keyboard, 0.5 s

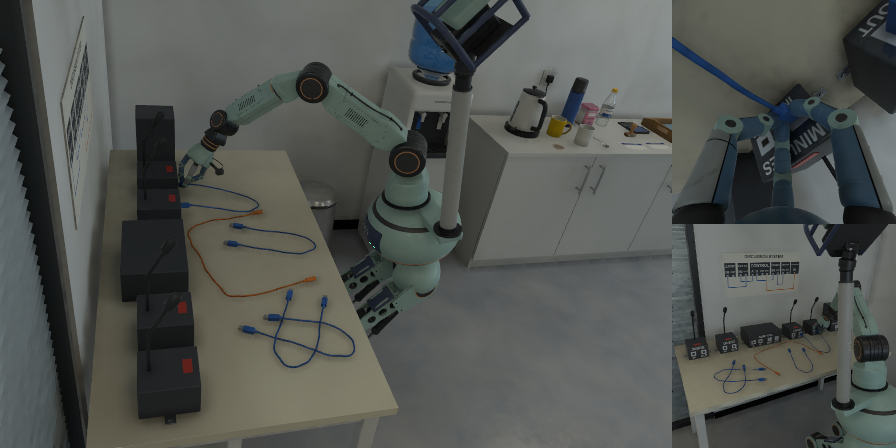R -381 1022 1736, -50 84 -20, -71 -53 -46, 9, tips 0 -11 143, 23 2 145, -3 -1 142. Base. Camera 1821, 8 54 84, 99 -14 0

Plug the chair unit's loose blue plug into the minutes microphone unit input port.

> a2 s1 z8
